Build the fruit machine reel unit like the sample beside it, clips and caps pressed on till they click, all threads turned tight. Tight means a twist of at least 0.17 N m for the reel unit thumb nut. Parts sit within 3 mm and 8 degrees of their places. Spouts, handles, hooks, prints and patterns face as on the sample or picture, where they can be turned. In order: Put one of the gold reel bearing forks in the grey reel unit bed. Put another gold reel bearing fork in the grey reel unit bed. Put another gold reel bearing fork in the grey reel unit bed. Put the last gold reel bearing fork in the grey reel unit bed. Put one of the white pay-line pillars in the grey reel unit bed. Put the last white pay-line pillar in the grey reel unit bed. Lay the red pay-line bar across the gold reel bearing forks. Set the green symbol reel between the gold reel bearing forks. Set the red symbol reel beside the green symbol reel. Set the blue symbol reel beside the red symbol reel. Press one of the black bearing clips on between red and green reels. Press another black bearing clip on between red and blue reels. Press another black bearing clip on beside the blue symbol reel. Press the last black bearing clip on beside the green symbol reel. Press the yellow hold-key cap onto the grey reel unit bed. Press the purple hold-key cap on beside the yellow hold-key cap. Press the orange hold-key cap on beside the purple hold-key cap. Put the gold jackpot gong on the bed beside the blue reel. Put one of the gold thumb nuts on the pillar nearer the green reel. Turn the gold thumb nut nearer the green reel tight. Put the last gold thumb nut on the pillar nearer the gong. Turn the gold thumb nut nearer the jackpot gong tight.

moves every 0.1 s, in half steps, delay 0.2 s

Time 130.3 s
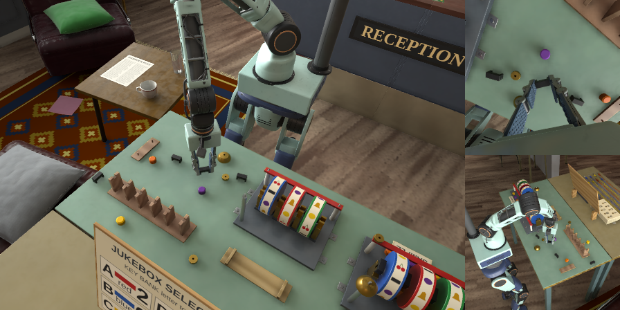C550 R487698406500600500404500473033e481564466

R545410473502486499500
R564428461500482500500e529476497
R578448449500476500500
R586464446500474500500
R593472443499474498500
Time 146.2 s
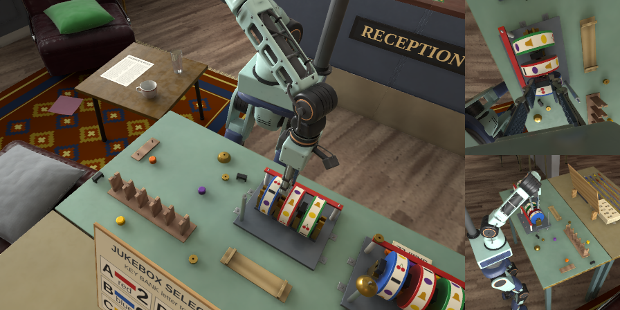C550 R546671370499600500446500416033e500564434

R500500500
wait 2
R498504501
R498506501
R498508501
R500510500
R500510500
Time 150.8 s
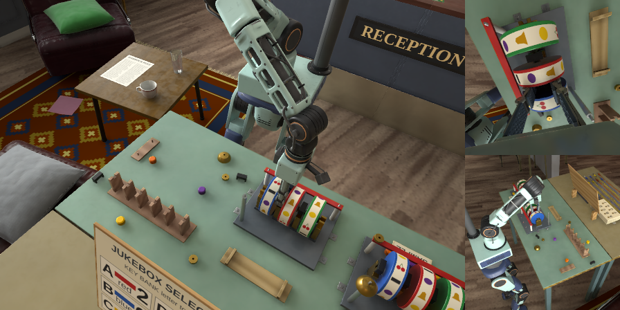C550 R546685370499600500446500416033e500570428

R500500500
R500500500500500500510
R500500500500500500508
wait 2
R500498500
R500488500
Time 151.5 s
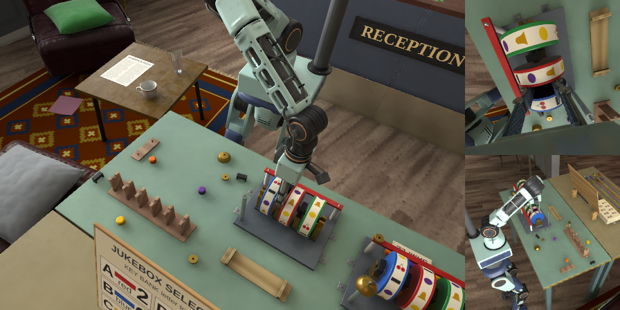C550 R546685370499600500446500416041e500570428

R500472500
R500444500
R494422500500500500511e495470536
R468420506
R438434512
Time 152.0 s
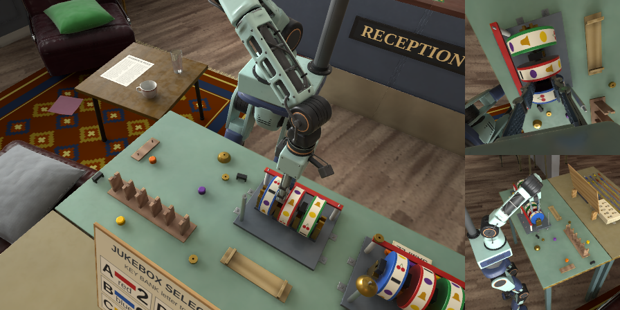C550 R546674370499600500446499416041e500565433

R412466516
R398494520e456500557
R391510523500498500500e453510554
R388512522e454512551
R392514522500500500500
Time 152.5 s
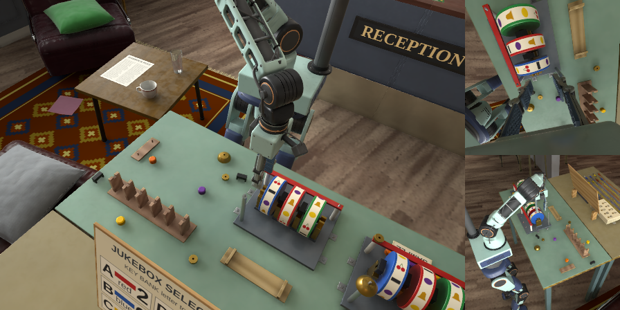C550 R523666375500600500447500415052e491562449

R391514523
R391514523
R390514521
R394514521e467526535
R390514521e465528536
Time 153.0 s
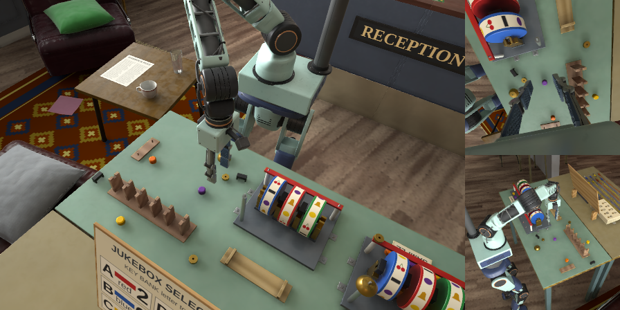C550 R493669381500600500447500415052e481565461

R392514522e469528530
R394514521501498502500
R392514522
R390514521
R391514523e473536518
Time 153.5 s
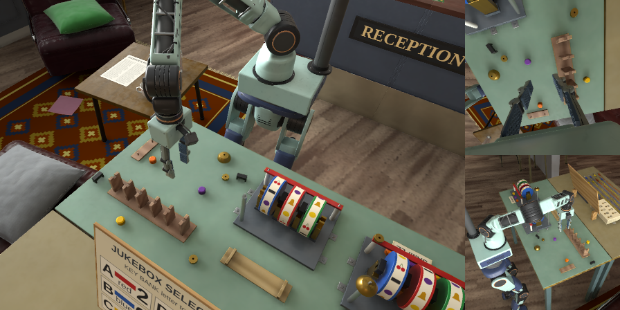C550 R464673387500600500448500415052e473573469

R392514520e474540515
R391514523e476540510
R392514522
R392514520
R394514519
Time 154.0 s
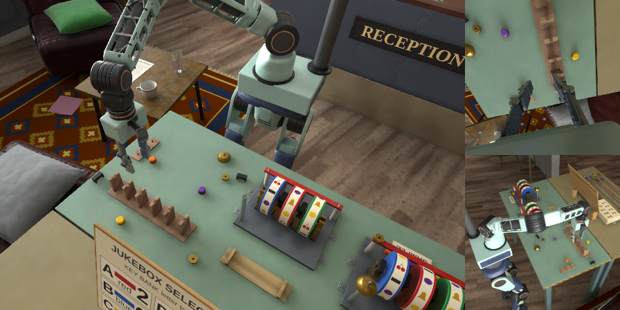C550 R434676393501600500448500415052e466584472

R392518520
R398528520e481560480
R412548516
R426570515
R454572508499498503500
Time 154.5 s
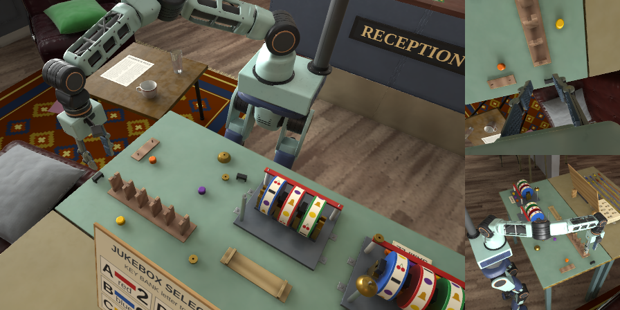C550 R407683399501600500448501415052e461600466

R479566502
R495546498
R499528498
hold
R500502500
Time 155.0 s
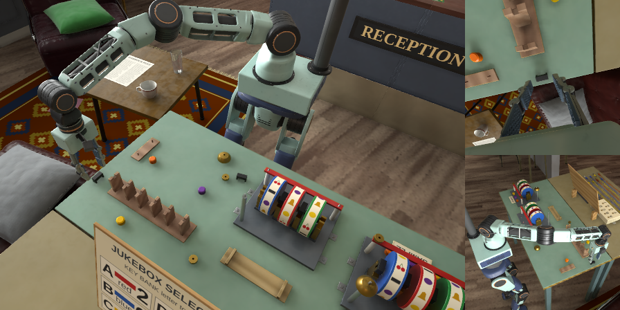C550 R400698401500600500448500414052e459610463

hold
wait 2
R500510500502502499500
R501520502
R503530501
R501534502
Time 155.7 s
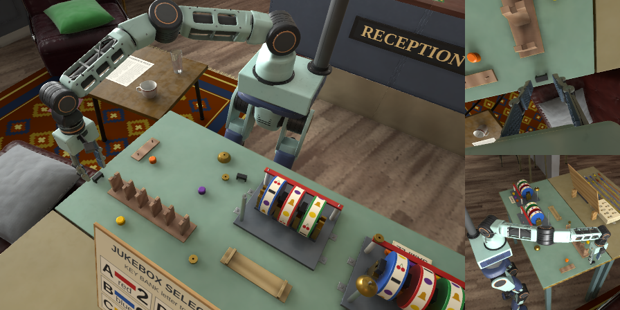C550 R400700401500600500448501415052e459611462

R501530502
R500520500
hold
hold
R500500500500500500460
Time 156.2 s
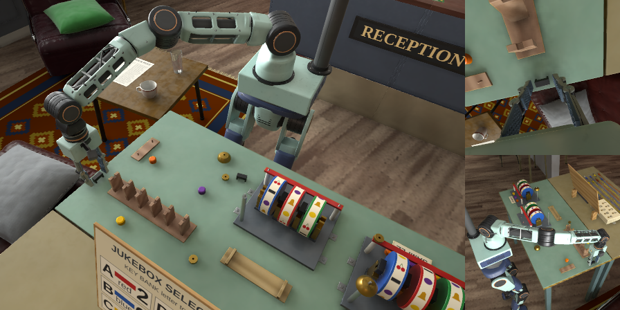C550 R400707401500600501448501415052e458614462

R500500500500500500460
R500500500500500500460
R500500500500500500460
R500500500500500500490
R500500500500500500490
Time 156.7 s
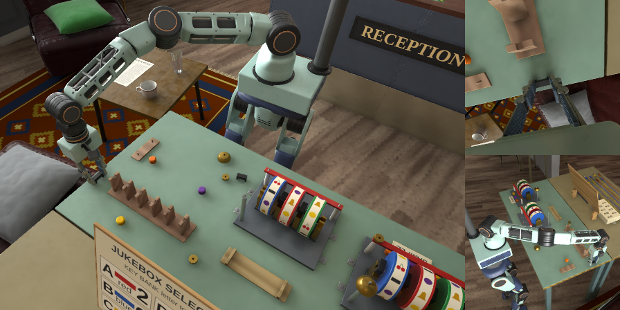C550 R400707401500600501448501415033e458614462

R500500500500500500490
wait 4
R500490500
R500476500e499494507
R502454499
R506438500
